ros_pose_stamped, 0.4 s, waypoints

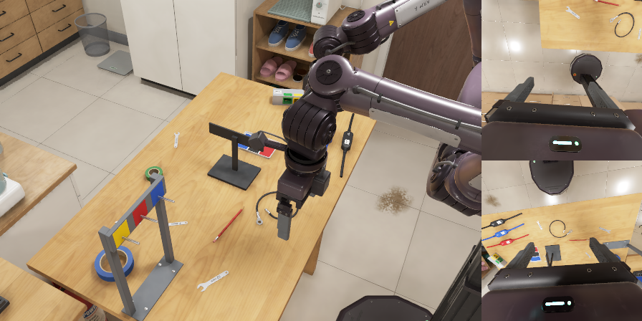R 437 81 449, 0 0 -100, 0 100 0, 110. L 330 446 515, 0 0 -100, 0 -100 0, 110. Base. Camera 149 978 1170, 36 -63 -69, -87 -50 0
right_pose: {position: {x: 0.4366, y: 0.0810, z: 0.4491}, orientation: {x: 0.000, y: -1.000, z: 0.001, w: 0.001}}
right_gripper: {position: 0.1100}
left_pose: {position: {x: 0.3304, y: 0.4459, z: 0.5154}, orientation: {x: 1.000, y: 0.000, z: -0.001, w: 0.001}}
left_gripper: {position: 0.1100}
base: {forward: 0.0000, left: 0.0000, turn_left: 0.000}

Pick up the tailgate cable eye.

right_pose: {position: {x: 0.4366, y: 0.0813, z: 0.4490}, orientation: {x: 0.000, y: -1.000, z: 0.001, w: 0.000}}
left_pose: {position: {x: 0.3305, y: 0.4464, z: 0.5153}, orientation: {x: 1.000, y: 0.000, z: -0.001, w: 0.001}}
base: {forward: 0.0033, left: 0.0465, turn_left: 0.204}
